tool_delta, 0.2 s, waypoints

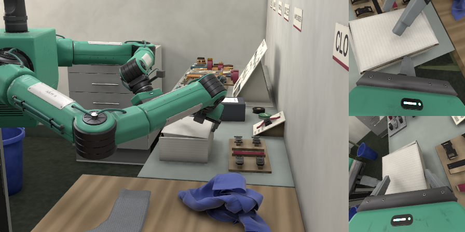R 77 412 1396, -13 67 74, 92 35 -16, 101. L -42 430 1421, 47 80 -38, -64 0 -77, 0. Base. Camera 513, 0 27 96, 100 0 0

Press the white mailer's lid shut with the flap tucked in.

R500498500501500500499 L505498497500501500501 B500500500
